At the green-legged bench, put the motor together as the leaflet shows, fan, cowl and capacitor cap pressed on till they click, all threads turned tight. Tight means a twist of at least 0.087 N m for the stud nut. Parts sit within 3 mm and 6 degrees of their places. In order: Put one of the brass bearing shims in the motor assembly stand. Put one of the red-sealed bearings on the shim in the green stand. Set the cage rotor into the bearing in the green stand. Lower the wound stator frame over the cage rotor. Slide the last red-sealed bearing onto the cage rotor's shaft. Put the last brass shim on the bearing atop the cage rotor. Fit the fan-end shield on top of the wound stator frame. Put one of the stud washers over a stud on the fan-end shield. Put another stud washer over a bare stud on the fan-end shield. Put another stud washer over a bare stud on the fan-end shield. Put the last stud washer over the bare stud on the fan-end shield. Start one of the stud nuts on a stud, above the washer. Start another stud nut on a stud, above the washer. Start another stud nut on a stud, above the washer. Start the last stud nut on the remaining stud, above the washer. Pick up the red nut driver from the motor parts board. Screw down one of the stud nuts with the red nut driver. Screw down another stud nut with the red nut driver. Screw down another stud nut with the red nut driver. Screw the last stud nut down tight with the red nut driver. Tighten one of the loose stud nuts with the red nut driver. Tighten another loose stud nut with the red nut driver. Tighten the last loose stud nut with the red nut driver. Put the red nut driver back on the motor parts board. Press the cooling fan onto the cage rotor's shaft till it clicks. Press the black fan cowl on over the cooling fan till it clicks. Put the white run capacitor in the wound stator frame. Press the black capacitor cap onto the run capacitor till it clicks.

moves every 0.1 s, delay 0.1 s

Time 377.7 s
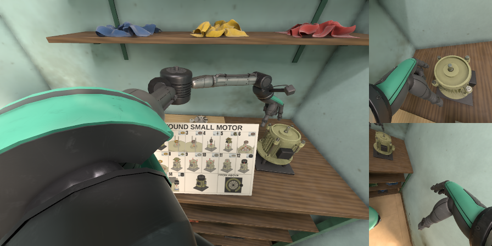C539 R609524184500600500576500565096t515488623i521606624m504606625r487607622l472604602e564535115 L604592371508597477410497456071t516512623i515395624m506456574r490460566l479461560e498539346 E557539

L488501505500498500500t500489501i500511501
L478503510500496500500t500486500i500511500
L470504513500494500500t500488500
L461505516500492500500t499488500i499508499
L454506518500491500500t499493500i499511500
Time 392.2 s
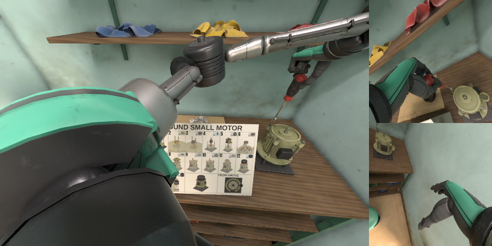C539 R609524184500600500576500565096t515488623i521606624m504606625r487607622l472604602e565536116 L603542361506598518499518402014t515474624i516434625m507455563r490457556l478458551e516519335 E557539

Le494476495
L499500500e496475493
Re498498499 Le496476492
Le497476490
Le498479490
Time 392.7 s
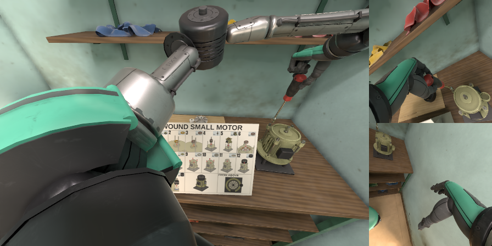C539 R609524184500600500576500565096t515488623i521606624m504606625r487607622l472604602e565536116 L603542361506598518499518402014t515474624i516434625m507455563r490457556l478458551e514507332 E557539

L499499500
hold
hold
L501499500500493501500
L502498499500487501500
